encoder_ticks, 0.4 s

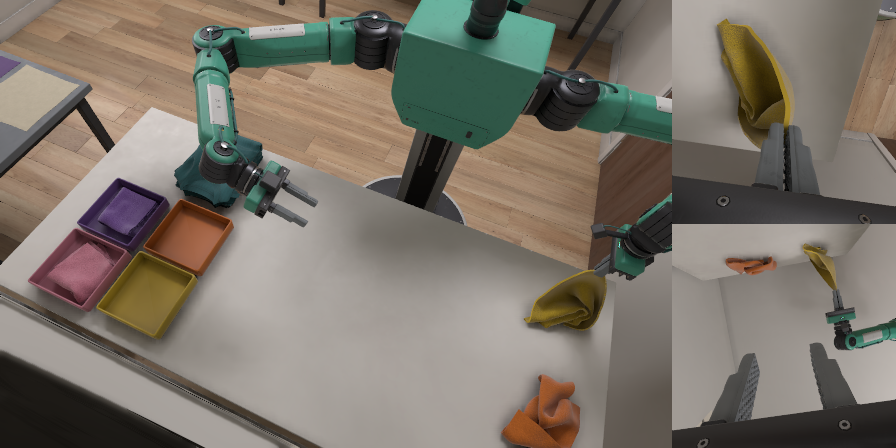R joints 85 63 -84 99 -26 58 -75, 577 -195 319, -3 94 -33, -100 -3 0, 44. L joints 82 100 -81 131 91 -89 -60, 355 475 190, 3 0 -100, -100 2 -3, 3. Torso joints 610. Base. Camera 977 18 1049, -47 -17 -86, -40 91 4
3020,2761,1091,3179,1749,2711,1199,44,2984,3187,1123,3539,3081,1040,1361,3,610,0,0,2048

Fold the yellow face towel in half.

3011,2758,1102,3183,1765,2701,1191,44,3019,3115,1199,3516,3145,937,1417,3,610,0,0,2048
